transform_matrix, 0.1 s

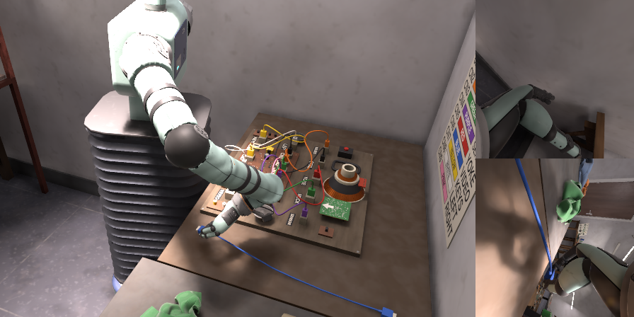R 216 -405 850, -66 31 -69, -43 -90 0, 8, tips 12 24 104, 13 54 106, 5 37 59. L 53 303 710, 94 1 34, -27 -61 74, 81, tips 13 10 103, 18 -89 104, 3 -90 105. Base. Camera 329 -1167 1613, -4 82 -56, 100 8 4
right matrix: 0.617 -0.435 -0.656 0.216 -0.301 -0.901 0.314 -0.405 -0.727 0.004 -0.686 0.850; gripper: 0.008; thumb: 0.012 0.024 0.104; index: 0.013 0.054 0.106; middle: 0.005 0.037 0.059
left matrix: -0.217 -0.267 0.939 0.053 0.790 -0.613 0.008 0.303 0.574 0.743 0.344 0.710; gripper: 0.081; thumb: 0.013 0.010 0.103; index: 0.018 -0.089 0.104; middle: 0.003 -0.090 0.105
base: 0.000 0.000 0.000

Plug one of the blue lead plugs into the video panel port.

right matrix: 0.621 -0.620 -0.480 0.220 -0.495 -0.785 0.373 -0.393 -0.608 0.006 -0.794 0.885; gripper: 0.000; thumb: 0.013 0.038 0.100; index: 0.014 0.041 0.102; middle: 0.005 0.037 0.057
left matrix: -0.218 -0.269 0.938 0.053 0.790 -0.614 0.008 0.303 0.574 0.742 0.346 0.710; middle: 0.003 -0.089 0.105
